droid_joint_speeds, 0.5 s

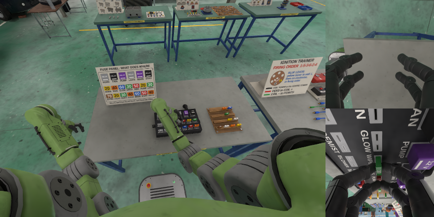R joints -23 12 9 81 87 146 134, 482 -171 71, 1 -57 -82, 100 0 1, 2, tips 18 -10 145, 18 8 145, -18 6 145, -18 -4 145. L joints 38 -14 73 45 132 132 -86, 414 463 130, 0 0 -100, 100 1 0, 60, tips 19 38 147, 18 -38 147, -18 -37 147, -18 38 146. Torso joints 823. Base. Head -7 56. Camera 99 -6 808, 56 -7 -83, -12 -99 0

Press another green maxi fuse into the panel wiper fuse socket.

[0.00, -0.09, 0.20, 0.05, -0.28, 0.29, -0.33, 0.94, -0.002, -0.045, 0.017, 0.000, 0.059, 0.030, 0.000, 0.055, 0.031, 0.000, -0.058, 0.029, 0.01, -0.02, 0.01, 0.01, 0.00, 0.00, -0.01, 0.53, 0.000, 0.000, 0.000, 0.000, 0.000, 0.000, 0.000, 0.000, 0.000, 0.000, 0.000, 0.000, 0.001, 0.000, 0.000, 0.000, 0.00, 0.00]
